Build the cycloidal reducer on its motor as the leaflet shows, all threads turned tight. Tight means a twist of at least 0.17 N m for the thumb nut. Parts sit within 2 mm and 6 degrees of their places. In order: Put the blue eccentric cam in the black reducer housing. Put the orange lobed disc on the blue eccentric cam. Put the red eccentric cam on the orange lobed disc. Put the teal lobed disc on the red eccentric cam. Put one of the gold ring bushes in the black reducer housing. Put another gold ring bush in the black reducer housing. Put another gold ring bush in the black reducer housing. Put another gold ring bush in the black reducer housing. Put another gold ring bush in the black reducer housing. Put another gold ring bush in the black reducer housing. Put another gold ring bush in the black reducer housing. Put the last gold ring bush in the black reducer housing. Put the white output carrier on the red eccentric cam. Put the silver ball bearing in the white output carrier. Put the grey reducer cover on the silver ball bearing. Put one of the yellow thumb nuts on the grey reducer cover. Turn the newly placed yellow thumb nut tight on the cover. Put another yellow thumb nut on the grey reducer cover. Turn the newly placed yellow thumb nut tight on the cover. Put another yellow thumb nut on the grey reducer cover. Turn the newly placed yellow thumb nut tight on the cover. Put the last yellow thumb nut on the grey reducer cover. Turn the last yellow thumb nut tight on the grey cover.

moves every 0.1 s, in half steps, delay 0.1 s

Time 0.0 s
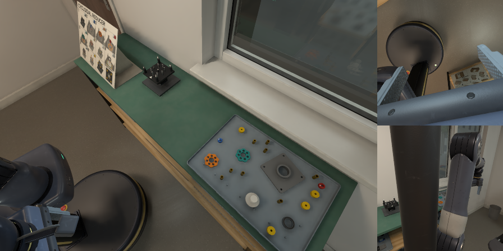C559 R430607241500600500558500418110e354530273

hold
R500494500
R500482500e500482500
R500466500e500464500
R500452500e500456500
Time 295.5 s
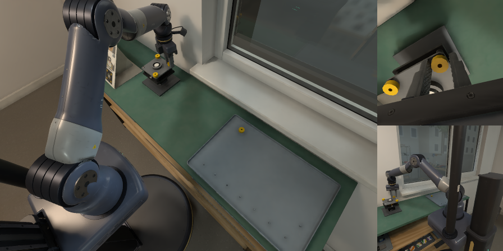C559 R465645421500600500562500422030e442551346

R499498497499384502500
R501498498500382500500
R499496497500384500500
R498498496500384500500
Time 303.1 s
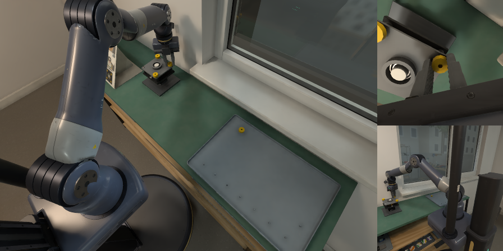C559 R465645421500600500600500492023e442551347

R501498496500616500500
R501498496500616500500
R501498496500616500500
R501498496500618500500
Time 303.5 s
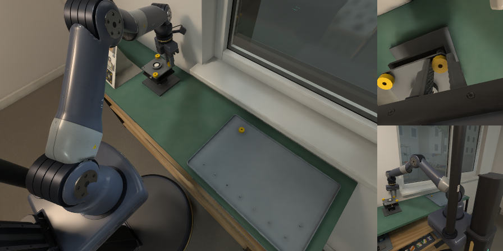C559 R465645421500600500558500418023e442551347

R499498494500618500500
R499498494500616500500
R499498494500616500500
R499498494500616500500
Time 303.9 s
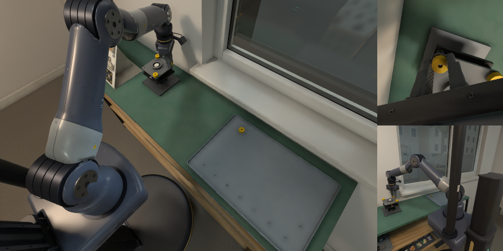C559 R465645421500600500473500404023e442551347

R499498494500616500500
R499498494500616500500
R499498494500610500510
R498498496500568500507
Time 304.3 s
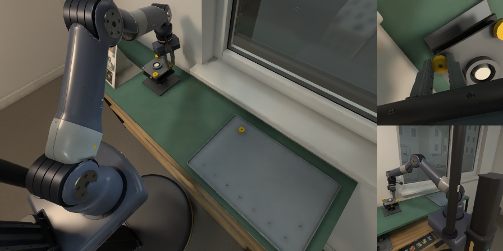C559 R465645420500600500409500458024e442551346

R499498497501514498500
R501498498500452500500
R501498498500406500500
R501498498500388500500
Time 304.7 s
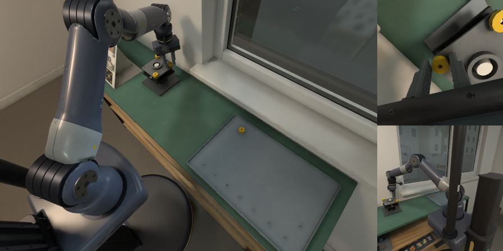C559 R465645420500600500412500453030e442551346

R499498497500384500500
R499498497500384500500
R501498498500384500500
R501496498500382500500
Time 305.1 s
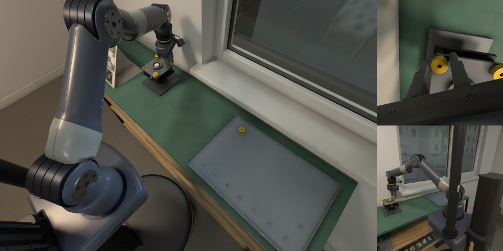C559 R465646420500600500479500402030e442551347

R499496497500384500500
R499496497500384500500
R498498499500384500500
R498498499500382500500
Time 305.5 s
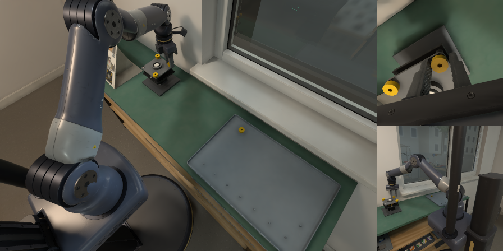C559 R465645421500600500562500422030e442551347

R499498497500384500500
R499498497500384500500
R499498497500384500500
R499498497500382500500
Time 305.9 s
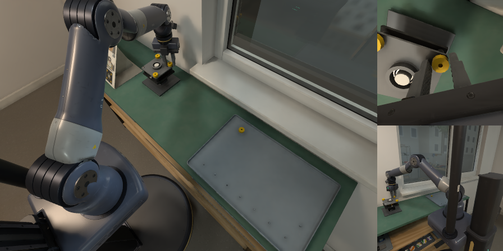C559 R464645421500600500600500498030e442551347

R499498497500384500500
R499498497500384500500
R499498497500384500500
R499498494500384500500
